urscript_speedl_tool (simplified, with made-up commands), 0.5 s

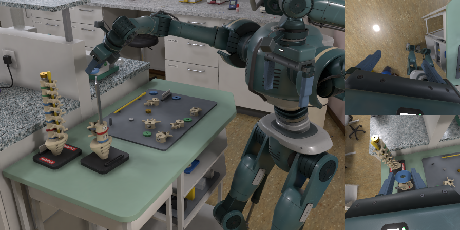R -288 473 1354, -60 74 30, 44 0 90, 45. L 257 378 880, 0 100 0, -46 0 89, 110. Base. Camera 1639, -1 44 90, 100 2 0

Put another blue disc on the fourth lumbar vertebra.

right: speedl(in_tool([0.008, -0.061, -0.010, -0.22, -0.01, 0.24]), a=5)
right: rq_move(157)
left: speedl(in_tool([0.000, 0.000, 0.000, 0.00, 0.00, 0.00]), a=5)
left: rq_move(0)
set_base([0.000, 0.000, 0.000])
